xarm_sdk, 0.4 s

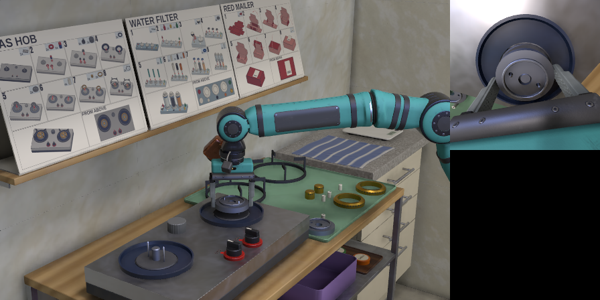R 777 446 120, 0 0 -100, 83 56 0, 93. Camera -75 1906 831, 49 -81 -31, -86 -51 0
arm.set_servo_cartesian([776.8, 445.9, 120.2, 179.7, 0.0, 124.2])
arm.set_gripper_position(716)

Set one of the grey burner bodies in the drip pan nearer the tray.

arm.set_servo_cartesian([777.0, 446.5, 108.2, 179.8, 0.0, 124.2])
arm.set_gripper_position(640)
